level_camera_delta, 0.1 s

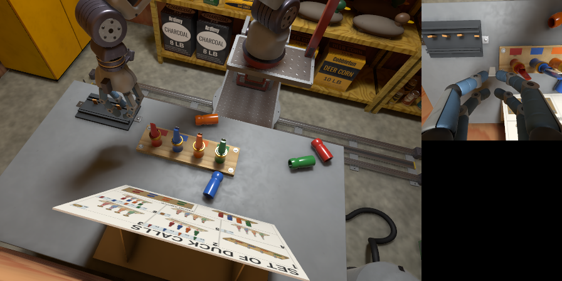R -204 570 449, -3 100 -8, 97 1 -25, 11, tips 18 -13 147, 18 15 146, -18 12 146, -18 -11 146. Camera 1583, 5 85 53, 100 -6 0

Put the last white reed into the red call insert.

R551498481495500500498t500501500i500498500m500500500r500500500
